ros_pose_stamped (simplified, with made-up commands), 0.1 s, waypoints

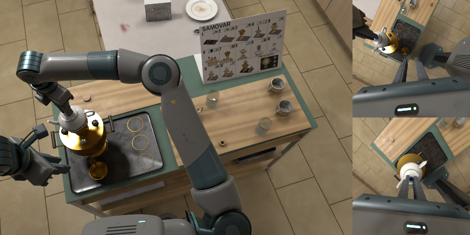R 584 139 385, 0 0 -100, -76 -65 0, 14. L 354 150 497, 14 -20 -97, -82 -58 0, 26. Base. Camera 52 -95 1294, 40 -12 -91, -29 -96 0
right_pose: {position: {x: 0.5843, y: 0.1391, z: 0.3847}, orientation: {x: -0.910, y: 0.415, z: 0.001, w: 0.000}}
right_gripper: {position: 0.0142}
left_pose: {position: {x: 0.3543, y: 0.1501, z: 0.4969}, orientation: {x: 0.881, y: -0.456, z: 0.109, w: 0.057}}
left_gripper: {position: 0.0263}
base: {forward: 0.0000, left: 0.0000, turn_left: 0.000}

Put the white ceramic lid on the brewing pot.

right_pose: {position: {x: 0.5841, y: 0.1391, z: 0.3843}, orientation: {x: -0.910, y: 0.414, z: 0.003, w: 0.001}}
right_gripper: {position: 0.0272}
left_pose: {position: {x: 0.3546, y: 0.1497, z: 0.4968}, orientation: {x: 0.881, y: -0.456, z: 0.109, w: 0.057}}
base: {forward: 0.0000, left: -0.0004, turn_left: 0.000}
